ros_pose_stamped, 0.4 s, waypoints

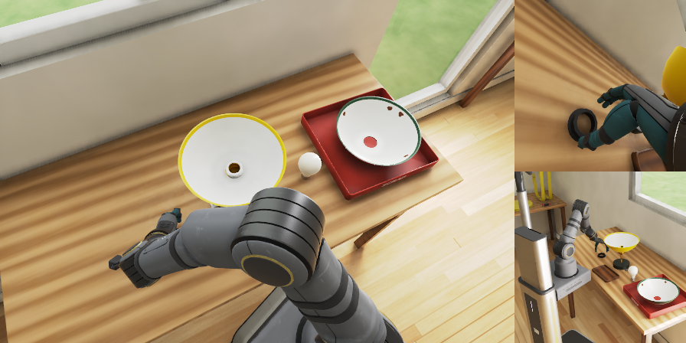R 473 85 45, 0 0 -100, 65 -76 0, 66, tips 13 0 105, 20 79 105, 5 79 105. Base. Camera 180 107 797, 32 -34 -88, -71 -70 1
pose: {position: {x: 0.4731, y: 0.0847, z: 0.0449}, orientation: {x: 0.939, y: 0.344, z: 0.000, w: 0.000}}
gripper: {position: 0.0664}
thumb: {thumb_x: 0.0125, thumb_y: -0.0002, thumb_z: 0.1047}
index: {index_x: 0.0200, index_y: 0.0788, index_z: 0.1052}
middle: {middle_x: 0.0053, middle_y: 0.0788, middle_z: 0.1049}
base: {forward: 0.0000, left: 0.0000, turn_left: 0.000}

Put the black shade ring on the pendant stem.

pose: {position: {x: 0.4721, y: 0.0841, z: 0.0134}, orientation: {x: 0.939, y: 0.345, z: 0.000, w: 0.000}}
gripper: {position: 0.0662}
thumb: {thumb_x: 0.0127, thumb_y: 0.0004, thumb_z: 0.1047}
index: {index_x: 0.0200, index_y: 0.0789, index_z: 0.1052}
middle: {middle_x: 0.0057, middle_y: 0.0792, middle_z: 0.1049}
